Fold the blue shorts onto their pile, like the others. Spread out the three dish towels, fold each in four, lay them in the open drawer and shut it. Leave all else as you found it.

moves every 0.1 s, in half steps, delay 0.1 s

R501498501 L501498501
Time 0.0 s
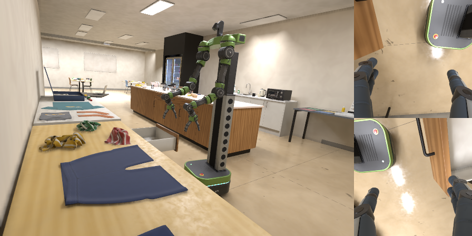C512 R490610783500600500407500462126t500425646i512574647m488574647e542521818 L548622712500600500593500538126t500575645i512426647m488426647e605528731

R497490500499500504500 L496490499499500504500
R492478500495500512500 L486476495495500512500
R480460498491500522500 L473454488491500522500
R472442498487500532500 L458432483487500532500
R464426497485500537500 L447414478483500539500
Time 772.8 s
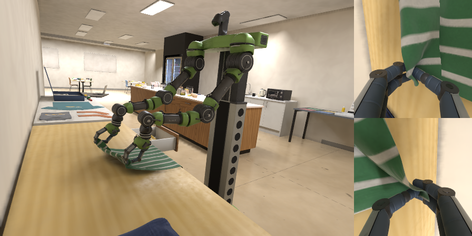C512 R386603533433562458448421467000t500503638i512508646m488506646e480535603 L446606479446577466565564541000t500506641i512493644m488492645e543546528

hold
hold
hold
hold
hold
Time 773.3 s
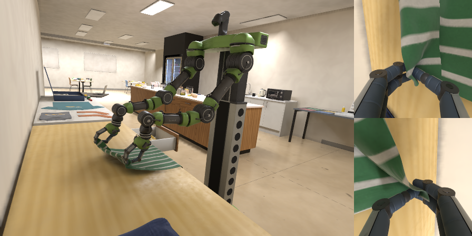C512 R386603533433562458448421467000t500503638i512508646m488506646e480535603 L446607479446577466565564541000t500506641i512493644m488492645e543546528

hold
hold
hold
hold
hold
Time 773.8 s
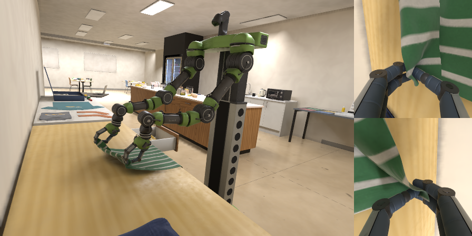C512 R386603533433562458448421467000t500503638i512508646m488506646e480535603 L446607479446577466565564541000t500506641i512493644m488492645e543546528

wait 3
Rt500508496i500483491m500486492 L501500501t500482491
R503500503t500496502i500494496m500496497 L500502500t500488494i500510495m500511495
R503500503501500499500t500485507i500503500m500505501 L500502500500500497500t500501501i500499500m500500499
R503502503t500480507i500507500m500509501 L499502499t500510504i500492502m500493502
R503500503503500497500t500479508 L499502499t500512504i500490502m500491502
R503502503t500483503i500508500m500509500 L499504499501500499500t500514503i500488502m500489502
Rt500494501i500504500m500505500 L500504500503500497500t500506501i500494501m500494501
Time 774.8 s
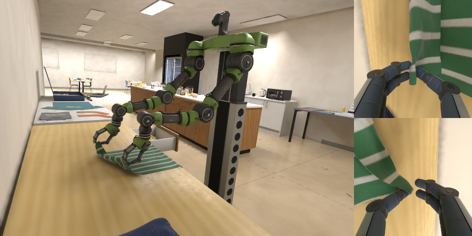C512 R386604533434563459447422466013t500484646i512514646m488514647e480534602 L445607478447577466566563541013t500516645i512485646m488485646e542545527

R504500501500500497500t500496500i500506500m500506500 L499502499t500506500i500494500m500493500
R504498501501500496500t500498499i500505500 L499500499503500497500m500496500
R506492503504500493500t500496499i500506500m500505500 L500492500504500496500t500506500i500494500m500494500
R507482504508500488500t500497500 L500482500505500491500t500504500i500496500m500497500
R509474505511500485500t500495500i500505500m500506500 L500472500507500490500t500507500i500493500m500493500
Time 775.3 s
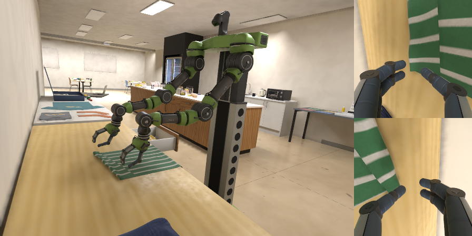C512 R386604533436565460445424465029t500476645i512522646m488522647e478532601 L445608478448579468567561542031t500525646i512477646m488477647e539543526

R512470508511500483500i500504500 L499466499508500488500t500503500i500496500m500496500
R512470508512500481500t500494500i500506500m500506500 L500464500509500487500t500507500i500493500m500493500
R512468508512500481500t500496500i500504500 L500462500508500486500t500503500i500496500m500496500
R512466508512500481500t500494500i500506500m500506500 L500462500508500486500t500507500i500493500m500493500
R515466511511500483500t500496500m500504500 L500462500507500487500t500503500i500497500m500497500
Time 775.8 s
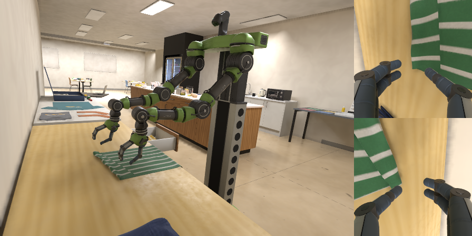C512 R388599534443574464437433460041t500470645i512528646m488529647e476528599 L444602478455584472571554545045t500532646i512469647m488469647e535539524

R523458516t500495500i500505500m500505500 L509454505503500497500t500505500i500495500m500495500
R535448524503500497500i500504500m500504500 L520446510496500507500
R547440532499500504500t500496500i500504500m500504500 L530440517492500514500t500504500i500496500m500496500
R554434536496500507500t500496500i500504500m500504500 L536436520488500519500t500504500i500496500m500496500
R555432537495500509500 L536434522487500520500
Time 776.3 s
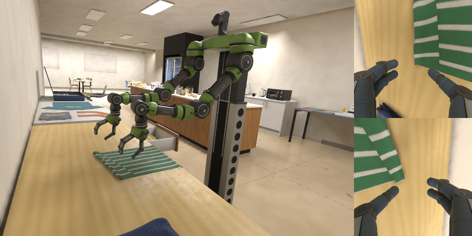C512 R393590537448579467433439458055t500463645i512535646m488535647e480535603 L447592479455585472572553545058t500538646i512463646m488463647e539543526

R554436536495500509500t500497500i500503500m500503500 L536438522485500522500
R545446531495500509500 L529446519488500519500t500501500
R535456524 L525456514489500515500i500499500m500499500
R523472516 L516472509493500510500
R512484508499500501500
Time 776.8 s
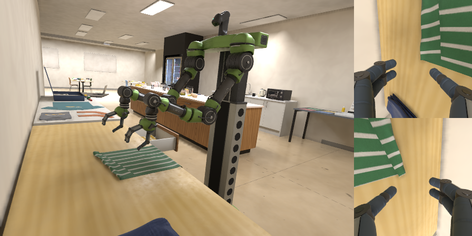C512 R402580543444575465437434460061t500460645i512538646m488538647e488544608 L452582482445576466564565540062t500541646i512461646m488461647e547550530

L504494501
hold
hold
hold
R520500513499500501500 L517500511499500501500
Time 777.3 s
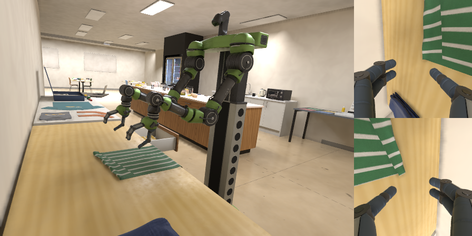C512 R403578544444575465437433460062t500460645i512538646m488539647e489545609 L453580483443574465563567539063t500541646i512460646m488461647e549551531

R539502525496500504500i500501500m500501500 L532502521497500503500
R570508545496500507500 L558504537496500504500
R592510560495500509500t500499500 L574504549495500509500t500501500i500499500m500499500
R608514569493500510500i500501500m500501500 L589506557493500510500
R612514573493500510500t500499500 L592508560493500510500
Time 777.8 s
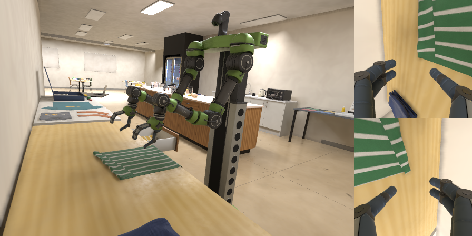C512 R413579550441572463439430461063t500460645i512539646m488539647e497552615 L461581488441572463561570538063t500541646i512460646m488460647e557555535

R615516573493500510500i500501500m500501500 L595508560493500510500
R614516574493500510500t500499500i500501500m500501500 L593510561493500510500t500501500
R614516574493500510500 L593510561493500510500
R614514574493500510500t500499500i500501500m500501500 L593510561493500510500i500499500m500499500
R615516573493500510500t500499500i500501500m500501500 L596510561493500510500
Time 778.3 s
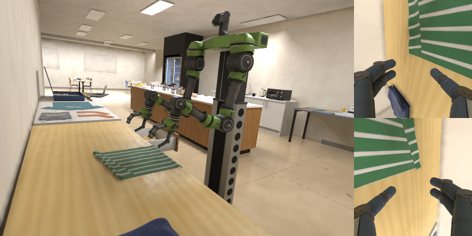C512 R435582564436566460445425465064t500459645i512540646m488540647e519562632 L480583499436566460556575535065t500542646i512460646m488460647e578563545

R615518573493502510500t500499500i500502500m500502500 L598514562493500510500t500501500
R612522573493500510500t500499500 L603520565493500510500i500499500m500499500
R612526573495500509500t500499500 L606526568495500509500t500501500m500498500
R612528573495500509500t500499500 L609528570495500509500t500501500i500499500
R612530573495500509500t500498500i500501500m500501500 L611530572495500509500t500501500i500498500
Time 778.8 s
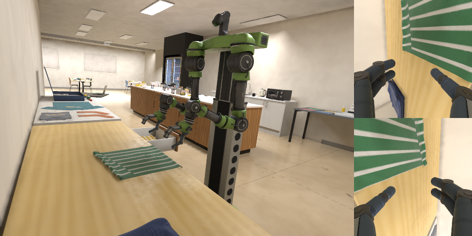C512 R457586578432559457450420468067t500458645i512542646m488542647e542563653 L499586512432560457551580532067t500543646i512459646m488458647e604564555

R612530573495500509500 L612530573495500509500t500501500
R611532572495500509500i500502500m500502500 L612532570495500509500t500502500i500498500m500499500
R605542569495500509500t500499500 L606542568495500509500
R596554564495500509500t500499500 L598554562495500509500m500498500
R577558552493500507500 L579558550495500509500
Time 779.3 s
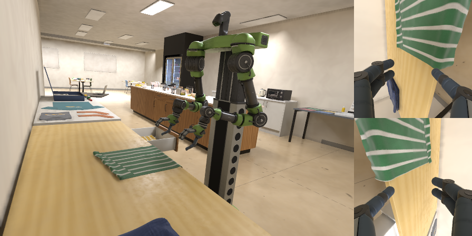C512 R479593592428554456455416471070t500456645i512543646m488543647e559554680 L521593525429554455546584529070t500545646i512457646m488457647e634554559

R558554540495500506500 L561554537496502507500m500499500
R535538524 L536538522
hold
hold
hold
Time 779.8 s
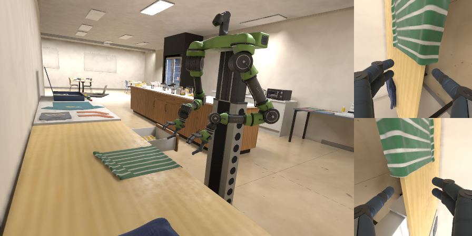C512 R489601598426550454457413474071t500455645i512543646m488543647e557546696 L530601531426550454542587527071t500545646i512457646m488456647e649546551

hold
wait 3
R500502497 L499500499
hold
hold
R499500499 L499500499
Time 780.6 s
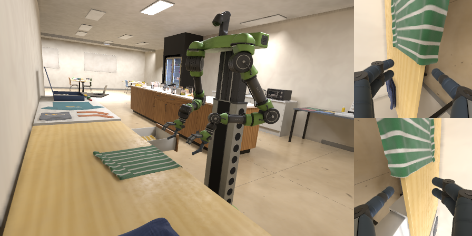C512 R489602598427550454457413474071t500455645i512543646m488543647e557546696 L530601531426550454543587527071t500545646i512457646m488456647e649546551

hold
hold
hold
R500512500499500501500 L500514500499498501500
R500528500499500504500t500499500i500501500m500501500 L500530500497498503500t500501500i500499500m500499500
R499552499496500507500 L497554500496500507500
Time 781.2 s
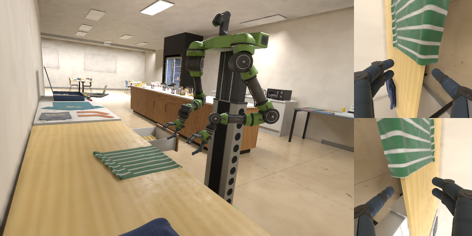C512 R488602598427550454457413474071t500455645i512543646m488543647e557546696 L530602531427550454542587527071t500545646i512457646m488456647e649546552

R499570499495498509500t500498500i500502500m500502500 L497570500495500509500i500498500
R497584497493498510500t500499500 L496582499493500510500t500501500m500499500
R494588497492500512500t500499500 L496588496492500512500
R491590495491500513500 L491590495491500513500t500501500m500499500
R490586493491500513500 L490588493492502514500t500501500
